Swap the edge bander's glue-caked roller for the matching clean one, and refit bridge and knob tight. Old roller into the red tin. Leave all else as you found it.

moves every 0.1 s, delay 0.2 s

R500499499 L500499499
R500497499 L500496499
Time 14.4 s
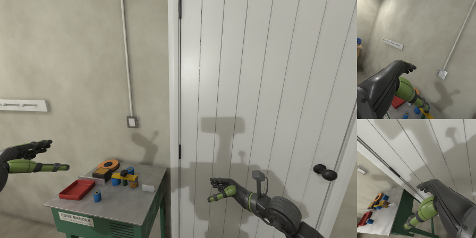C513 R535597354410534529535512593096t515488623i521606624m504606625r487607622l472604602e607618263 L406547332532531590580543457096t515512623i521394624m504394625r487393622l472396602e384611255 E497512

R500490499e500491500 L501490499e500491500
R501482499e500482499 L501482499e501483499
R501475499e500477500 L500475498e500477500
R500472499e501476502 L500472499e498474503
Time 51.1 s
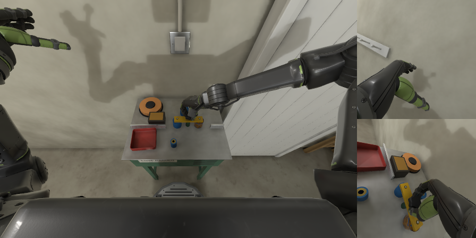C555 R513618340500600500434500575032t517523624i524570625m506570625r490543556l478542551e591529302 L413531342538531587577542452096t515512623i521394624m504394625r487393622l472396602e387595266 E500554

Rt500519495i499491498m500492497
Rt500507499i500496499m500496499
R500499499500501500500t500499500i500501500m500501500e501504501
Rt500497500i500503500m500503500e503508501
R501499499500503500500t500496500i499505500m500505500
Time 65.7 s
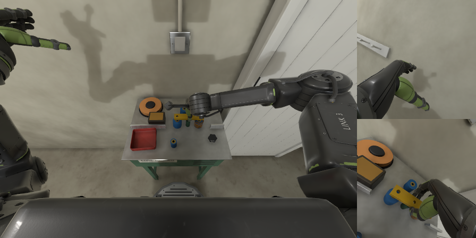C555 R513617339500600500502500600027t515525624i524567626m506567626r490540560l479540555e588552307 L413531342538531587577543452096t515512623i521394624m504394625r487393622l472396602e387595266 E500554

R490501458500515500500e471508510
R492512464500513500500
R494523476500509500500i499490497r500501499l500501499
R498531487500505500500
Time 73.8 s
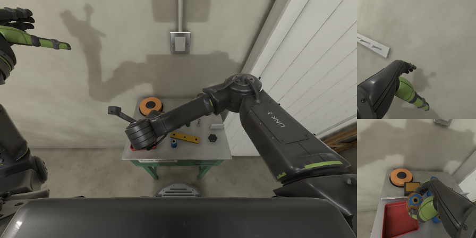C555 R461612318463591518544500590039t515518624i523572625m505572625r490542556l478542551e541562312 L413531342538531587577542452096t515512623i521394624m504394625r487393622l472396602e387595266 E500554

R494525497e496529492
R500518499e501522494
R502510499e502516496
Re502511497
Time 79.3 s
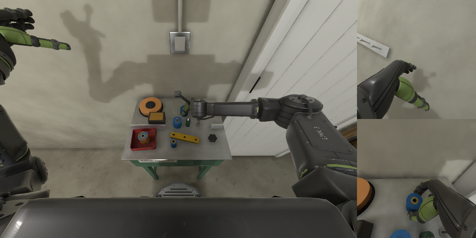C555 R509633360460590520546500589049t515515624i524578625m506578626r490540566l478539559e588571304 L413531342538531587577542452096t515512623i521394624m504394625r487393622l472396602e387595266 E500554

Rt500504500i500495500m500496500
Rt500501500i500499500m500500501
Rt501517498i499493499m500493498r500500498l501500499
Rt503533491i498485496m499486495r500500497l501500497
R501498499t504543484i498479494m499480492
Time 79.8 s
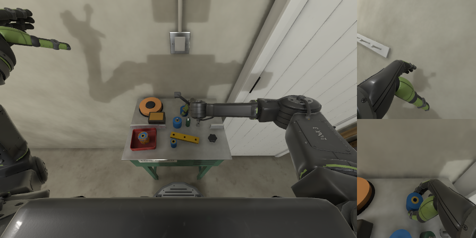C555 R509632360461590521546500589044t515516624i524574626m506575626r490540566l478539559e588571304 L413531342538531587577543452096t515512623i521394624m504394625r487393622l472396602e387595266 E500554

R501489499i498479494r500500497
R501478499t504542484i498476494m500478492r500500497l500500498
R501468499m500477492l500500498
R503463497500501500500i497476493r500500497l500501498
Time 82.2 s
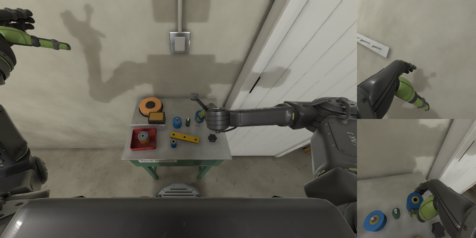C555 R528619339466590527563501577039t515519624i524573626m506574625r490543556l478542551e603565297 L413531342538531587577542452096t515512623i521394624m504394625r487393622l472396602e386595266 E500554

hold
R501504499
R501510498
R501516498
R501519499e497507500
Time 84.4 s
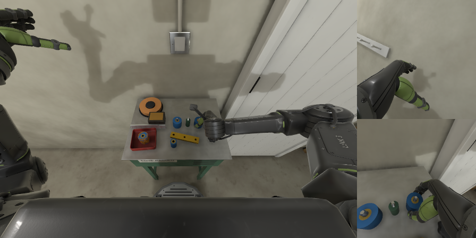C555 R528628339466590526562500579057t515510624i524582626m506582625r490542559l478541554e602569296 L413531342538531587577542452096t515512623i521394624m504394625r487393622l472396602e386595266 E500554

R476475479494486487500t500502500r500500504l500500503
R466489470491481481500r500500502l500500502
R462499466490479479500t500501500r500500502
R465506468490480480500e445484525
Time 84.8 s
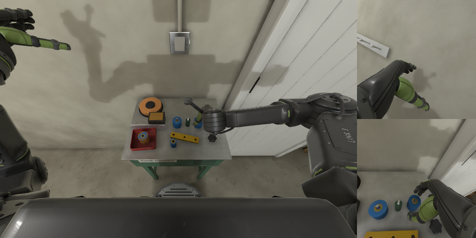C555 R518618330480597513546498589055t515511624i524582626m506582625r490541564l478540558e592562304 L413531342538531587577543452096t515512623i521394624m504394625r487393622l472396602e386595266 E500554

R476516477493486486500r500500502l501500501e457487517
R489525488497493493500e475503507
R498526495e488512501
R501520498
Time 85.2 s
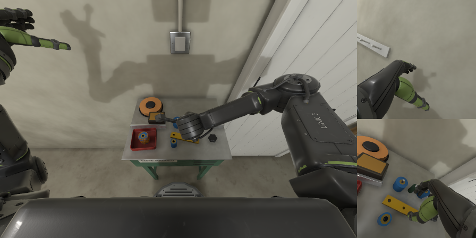C555 R509625320500600500526500597055t515512624i524582626m506582625r490541566l479540559e575559312 L413531342538531587577542452096t515512623i521394624m504394625r487393622l472396602e387595266 E500554

R501511499
R501504500500500500500
R500500499
hold
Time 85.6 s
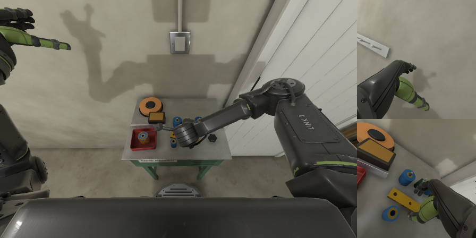C555 R508631320500600500525500597055t515512624i524582626m506582625r490541566l479540559e573562312 L413531342538531587577543452096t515512623i521394624m504394625r487393622l472396602e386595266 E500554

hold
hold
R502505499t500505500i500495500m500495500
R501511499
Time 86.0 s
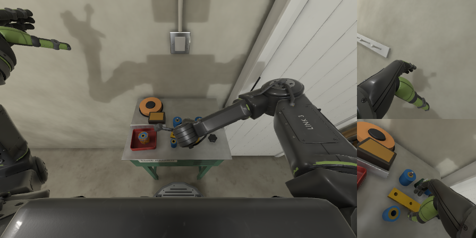C555 R508631320500600500525500597055t515512624i524582626m506582625r490541566l479540559e574562312 L413531342538531587577542452096t515512623i521394624m504394625r487393622l472396602e387595266 E500554

R501513499i500495500m500495500
R501510499t500504500i500494500m500495500
R501506499t500504500i500494500m500495500
Rt500504500i500494500m500495500
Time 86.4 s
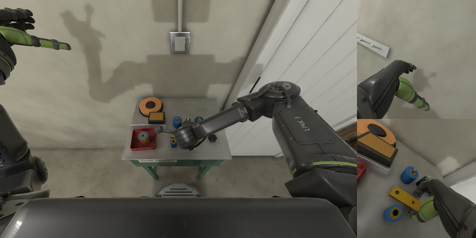C555 R508637320500600500525500597044t515517624i524576626m506576625r490541566l479540559e573565311 L413531342538531587577542452096t515512623i521394624m504394625r487393622l472396602e387595266 E500554

Rt500504500i500494500m500495500
Rt500504500i500494500m500495500
Rt500505500i500494500m500495500
Rt500505500i500494500m500495500
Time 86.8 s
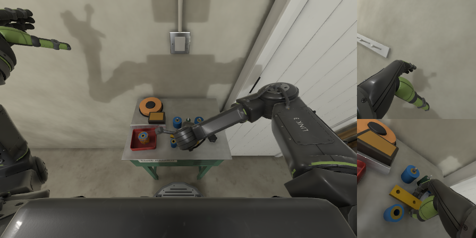C555 R508637320500600500525500597032t515522625i524568626m506569625r490541566l479540559e573565311 L413531342538531587577542452096t515512623i521394624m504394625r487393622l472396602e387595266 E500554

Rt500501500i500498500m500499500
Rt500508498i499495498m500497498r500500499
Rt501516496i499492497m500494497r500500497l500500497
Rt502522494i498489496m500491496
Rr500500497
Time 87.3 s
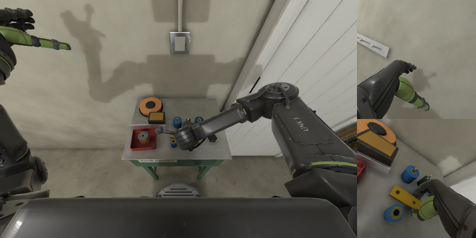C555 R508637320500600500525500597028t515523624i524566625m506567625r490541565l479540559e573565311 L413531342538531587577542452096t515512623i521394624m504394625r487393622l472396602e387595266 E500554

R501498499m500491497r500500497l501501498
R501490499500501500500i499489497l501501498
R501481500r500500497l501501498
R500473500m499491497r500500497l500500498
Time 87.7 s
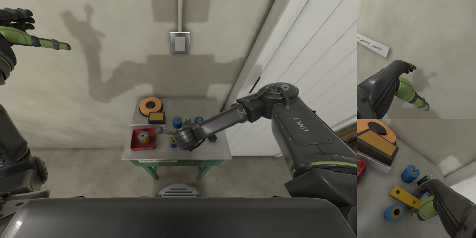C555 R508637320500600500525500597027t515524624i523566625m507566625r490541562l479540556e573565311 L413531342538531587577542452096t515512623i521394624m504394625r487393622l472396602e387595266 E500554

R501469500
R502468503500498500500r500501497l500500498
R503470509500496500500
R506476518500493500500
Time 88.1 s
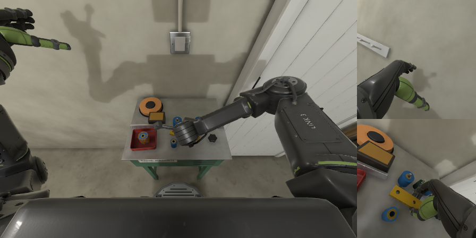C555 R509624321500600500525500597027t515524624i524566625m506566625r490541558l479541553e575557312 L413531342538531587577542452096t515512623i521394624m504394625r487393622l472396602e387595266 E500554

R508484527500490500500r499501499l500501499
R509492532500489500500
R509498531500488501500
R508500525500490501500
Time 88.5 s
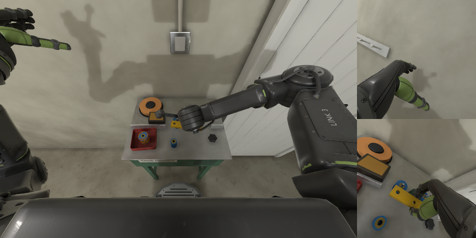C555 R511617331501600500512500599027t515524624i524566625m506566625r490542557l478541551e583550310 L413531342538531587577543452096t515512623i521394624m504394625r487393622l472396602e387595266 E500554

R506500517501493500500
R503499508
R501499502
R501499500
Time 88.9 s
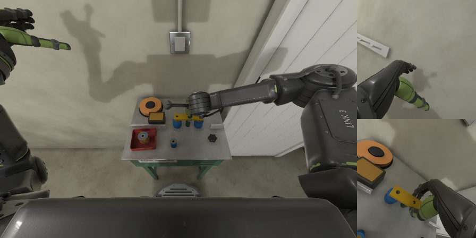C555 R513617340501600500501500600027t515524624i524566625m506566625r490542557l478542551e588549307 L413531342538531587577542452096t515512623i521394624m504394625r487393622l472396602e386595266 E500554

R501499499
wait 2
R501502499
R501505499501501501500
R501506499
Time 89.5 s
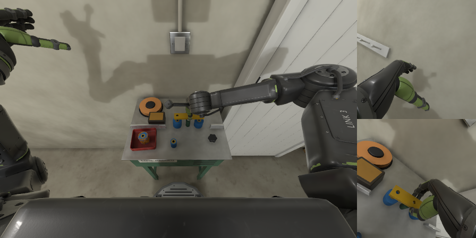C555 R513617340500600500501500600027t515524624i524566625m506566625r490542557l478542551e588550307 L413531342538531587577542452096t515512623i521394624m504394625r487393622l472396602e387595266 E500554

R501505499501500500500
hold
hold
hold
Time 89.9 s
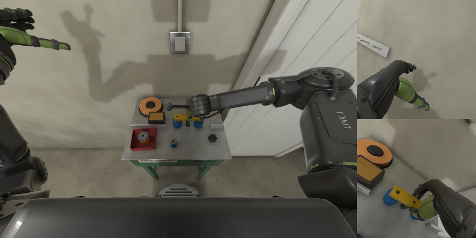C555 R513620340500600502502498600027t515524624i524566625m506566625r490542557l478542551e587551308 L413531342538531587577542452096t515512623i521394624m504394625r487393622l472396602e387595266 E500554

R500498499
R500497499
R500499499
R501502499500500499500
R501502499
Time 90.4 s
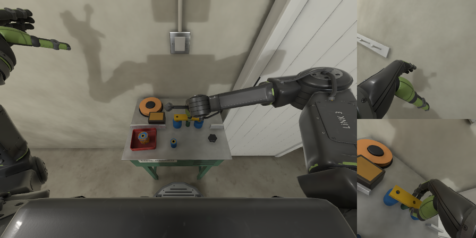C555 R513620340500600502502498600027t515524624i524566625m506566625r490542557l478542551e587551308 L413531342538531587577542452096t515512623i521394624m504394625r487393622l472396602e387595266 E500554

R501500499t503521494r500501499
hold
hold
R501502499500500501500
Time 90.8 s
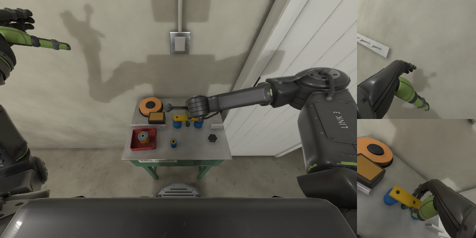C555 R513621340501600501502499600027t515524624i524566625m506566625r490543556l478542551e587552308 L413531342538531587577542452096t515512623i521394624m504394625r487393622l472396602e387595266 E500554

R501506499
R502508499
R501507499
R501504499
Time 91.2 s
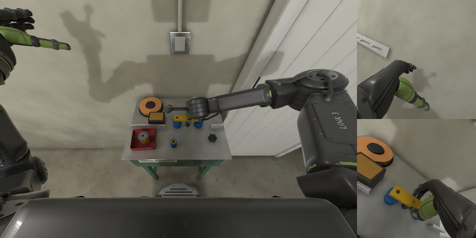C555 R513624340500600501502499600027t516524624i524566625m506566625r490543556l478542551e587553308 L413531342538531587577543452096t515512623i521394624m504394625r487393622l472396602e387595266 E500554

hold
R501501498
hold
hold
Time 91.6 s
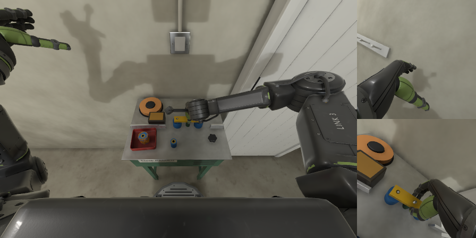C555 R513625340500600502502498600027t515524624i524566625m506566625r490543556l478542551e587554308 L413531342538531587577542452096t515512623i521394624m504394625r487393622l472396602e387595266 E500554

Rt501510498i499494499m500495499
R501501499500499500500t499500500i500499500m500499500
Rt500498500i500502500m500502500
R501500498500499500500t500496500i500504500m500504500
R501492498t500491500i500513500m500512500r500499502l500499501
R503482498500498500500t500486500i500517500m500515500r500500504l500498504
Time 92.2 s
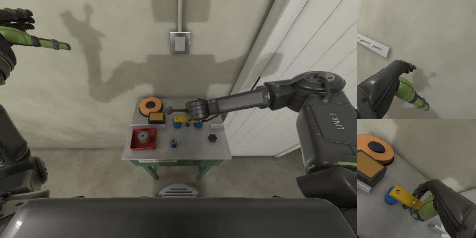C555 R513625340500600502500498600032t515522624i524568626m506568625r490543556l478542551e587554308 L413531342538531587577542452096t515512623i521394624m504394625r487393622l472396602e387595266 E500554

R509476493500494500500t500491500i500512500r500499504l500499503
R517476486499488500500r500498506l501499505
R528485478499480500500i499500500m500501500r500498505l501499504
R537495472499473500500r500499505l501499504
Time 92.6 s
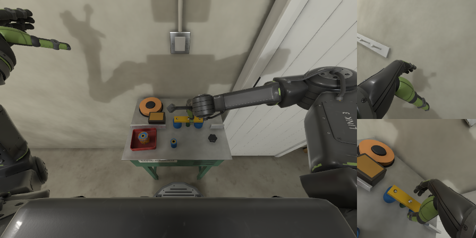C555 R517616337500600501491499600058t515510624i524583626m506583625r490541561l478540555e594548304 L413531342538531587577542452096t515512623i521394624m504394625r487393622l472396602e387595266 E500554

R541499468499469500500r500500502
R540499468499469501500r500500502
R537503470499471501500r500500501l500500501
R532508473499475500500
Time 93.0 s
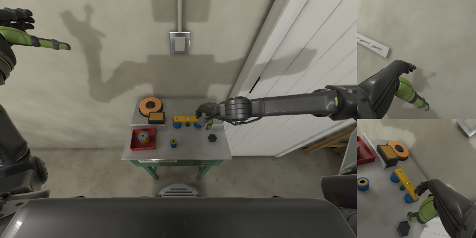C555 R535615323500600500445500584058t515510624i523583626m506583625r490540566l479539559e617546284 L413531342538531587577543452096t515512623i521394624m504394625r487393622l472396602e386595266 E500554

R521517482500483500500
R510525492500491500500
R504525497
R500519499
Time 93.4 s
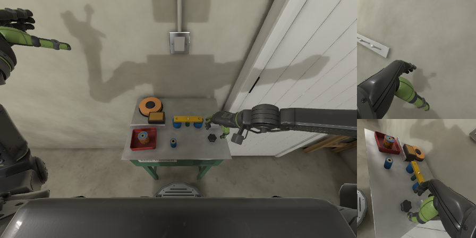C554 R543624317500600500428500570058t515510624i523583626m506583625r490540566l479539560e625548271 L413531342538531587577543452096t515512623i521394624m504394625r487393622l472396602e386595267 E500554

R500510499
R500503499
hold
hold
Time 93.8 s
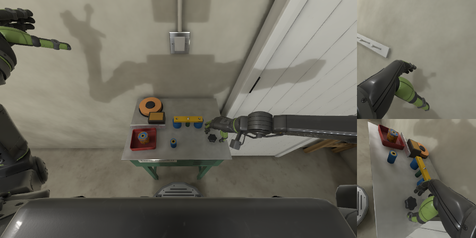C555 R543628317500600500428500570057t515510624i523583626m506583625r490540566l479539560e625551272 L413531342538531587577543452096t515512623i521394624m504394625r487393622l472396602e386595266 E500554

hold
hold
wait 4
R500506500t500505500i500496500m500495500
R500513501e497504506
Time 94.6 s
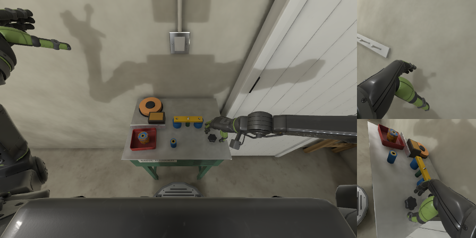C554 R543628317500600500429500570057t515510624i523583626m506583625r490540566l479539560e625551272 L413531342538531587577543452096t515512623i521394624m504394625r487393622l472396602e386595266 E500554

R500515500t500505500i500496500m500495500e496506506
R500513500t500504500i500495500m500495500e497505505
R500507499t500504500i500495500m500495500
Rt500504500i500494500m500495500
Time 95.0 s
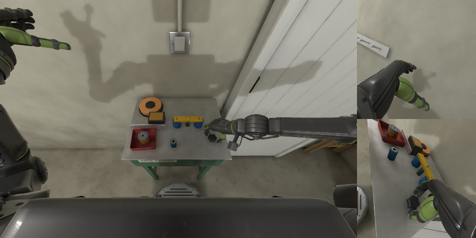C555 R543635318500600500428500570045t515516624i523577626m506576625r490540566l479539560e624553274 L413531342538531587577543452096t515512623i521394624m504394625r487393622l472396602e386595266 E500554

Rt500504500i500494500m500495500
Rt500504500i500494500m500495500
Rt500504500i500493500m500495500
Rt500499500i500499500m500498500
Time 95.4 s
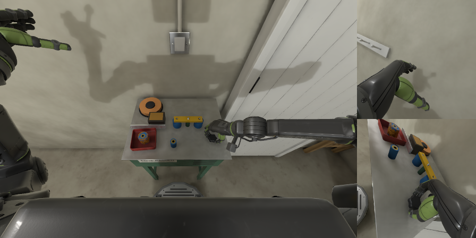C554 R543635318500600500429500570037t515519625i523571626m506571625r490540566l479539560e624553274 L413531342538531587577543452096t515512623i521394624m504394625r487393622l472396602e386596266 E500554

Rt501516497i499492498m500493498r500500499l500500499
R500498499t503533490i498485495m500487494r500500497l501500497
R500491499t505544482i498478492m499481491
R500481499m499481491r500500497l501501497
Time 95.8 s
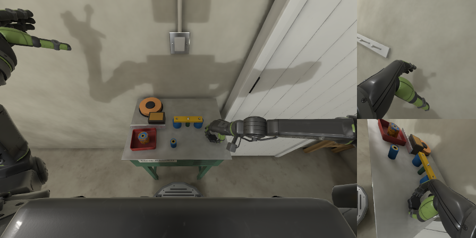C555 R543634317500600500429500570032t515522624i524568625m506568625r490540564l479539558e624553274 L413531342538531587577543452096t515512623i521394624m504394625r487393622l472396602e386595266 E500554

R500471500t505542482i497477492m499479491r500500497l501501497
R499465500
R493465504r500500497l500500498
R486469510r500500497l500500498
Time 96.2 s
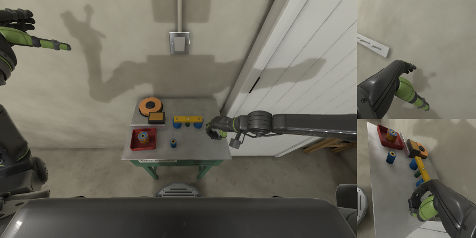C555 R542624318500600500429500570030t515523624i525568625m506568625r490540561l479540555e625548271 L413531342538531587577543452096t515512623i521394624m504394625r487393622l472396602e386596266 E500554

R476480518
R468490524r500501497l500501498e474488538
R464497526
R464499527
